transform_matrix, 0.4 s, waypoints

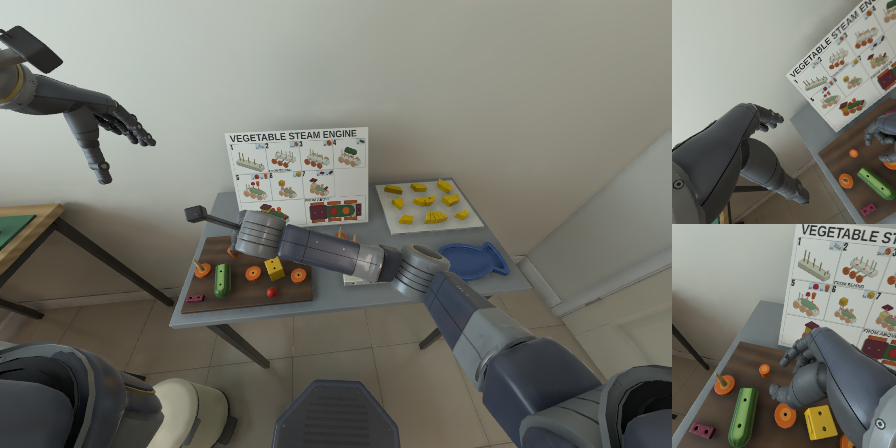R 439 265 127, -4 54 -84, 100 6 0, 15, tips 15 25 125, 15 69 126, 6 43 74, -10 41 66, -22 39 59. L 451 387 358, 0 0 -100, -100 0 0, 96, tips 15 12 123, 21 -106 124, 4 -106 125, -13 -107 122, -28 -104 102. Base. Camera 112 5 578, 66 2 -75, 3 -100 0
right matrix: -0.053 0.998 -0.037 0.439 0.837 0.065 0.543 0.265 0.544 -0.003 -0.839 0.127; gripper: 0.015; thumb: 0.015 0.025 0.125; index: 0.015 0.069 0.126; middle: 0.006 0.043 0.074; ring: -0.010 0.041 0.066; little: -0.022 0.039 0.059
left matrix: 0.000 -1.000 -0.002 0.451 -1.000 0.000 0.000 0.387 0.000 0.002 -1.000 0.358; gripper: 0.096; thumb: 0.015 0.012 0.123; index: 0.021 -0.106 0.124; middle: 0.004 -0.106 0.125; ring: -0.013 -0.107 0.122; little: -0.028 -0.104 0.102
base: 0.000 0.000 0.000

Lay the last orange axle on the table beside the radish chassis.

right matrix: -0.258 0.954 -0.154 0.425 0.813 0.300 0.499 0.358 0.522 0.003 -0.853 0.089; gripper: 0.016; thumb: 0.015 0.025 0.124; index: 0.015 0.068 0.125; ring: -0.010 0.040 0.065
left matrix: 0.000 -1.000 -0.001 0.452 -1.000 0.000 0.000 0.387 0.000 0.001 -1.000 0.358
